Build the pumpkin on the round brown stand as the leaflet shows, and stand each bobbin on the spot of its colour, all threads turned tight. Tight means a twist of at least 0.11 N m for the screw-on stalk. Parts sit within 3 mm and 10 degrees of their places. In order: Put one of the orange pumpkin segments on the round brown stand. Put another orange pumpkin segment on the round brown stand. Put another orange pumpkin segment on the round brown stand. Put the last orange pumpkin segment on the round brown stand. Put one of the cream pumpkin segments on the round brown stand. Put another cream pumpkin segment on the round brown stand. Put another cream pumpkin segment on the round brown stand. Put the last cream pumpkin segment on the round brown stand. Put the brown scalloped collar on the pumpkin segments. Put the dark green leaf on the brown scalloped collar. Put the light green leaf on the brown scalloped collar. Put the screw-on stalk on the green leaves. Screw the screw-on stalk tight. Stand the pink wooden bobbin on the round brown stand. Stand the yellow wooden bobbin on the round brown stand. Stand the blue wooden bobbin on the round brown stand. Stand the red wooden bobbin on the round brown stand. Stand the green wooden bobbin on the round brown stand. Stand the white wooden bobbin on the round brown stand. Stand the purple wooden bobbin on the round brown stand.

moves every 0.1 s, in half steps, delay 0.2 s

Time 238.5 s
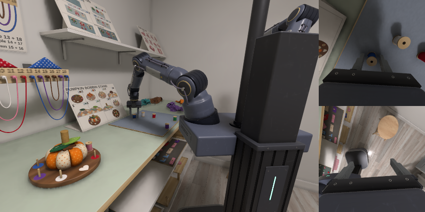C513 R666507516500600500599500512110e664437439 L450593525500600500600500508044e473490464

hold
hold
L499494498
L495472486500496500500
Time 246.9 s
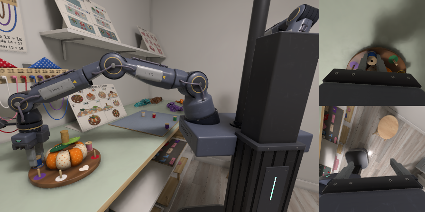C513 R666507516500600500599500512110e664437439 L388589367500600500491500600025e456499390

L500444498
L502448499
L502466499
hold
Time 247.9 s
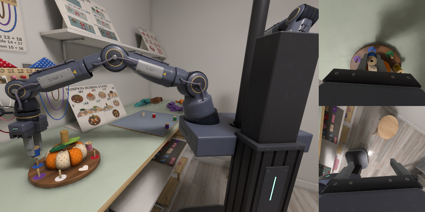C513 R666507516500600500599500512110e664437439 L388579367500600500491500600025e457493390

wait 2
L500510500
L500522500
L500528500
L500524498
L500528498
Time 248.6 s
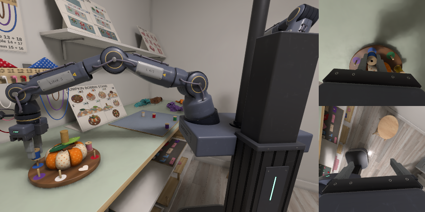C513 R666507516500600500599500512110e664437439 L387582367500600500491500600025e457494390

L500526498
L502522499
L502520499
L502512499
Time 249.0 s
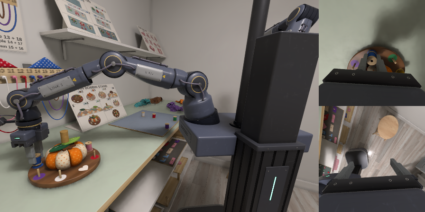C513 R666507516500600500599500512110e664437439 L387587367500600500491500600025e456498390

hold
hold
L500498498500506500500
L500496498500512500500
hold
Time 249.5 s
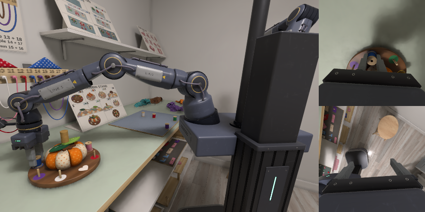C513 R666507516500600500599500512110e664437439 L387589367500600500491500600025e456500390

L502500499
hold
L502502499
L502502499500494500500
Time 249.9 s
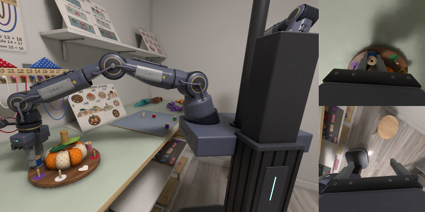C513 R666507516500600500599500512110e664437439 L387589367500600500496500600025e456500390

L502504499500490500500
L500504500500492500500
hold
hold
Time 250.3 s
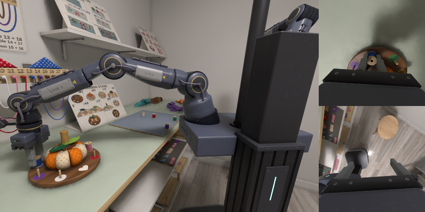C513 R666507516500600500599500512110e664437439 L387589367500600500493500600025e456500390

L500498498500494502500
L502494499500488502500
L500496498
L500500500
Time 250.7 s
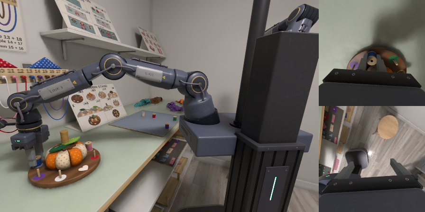C513 R666507516500600500599500512110e664437439 L387589367500600500490500600025e456500390

hold
L502502499
L502502499500506500500
L502504499500510500500
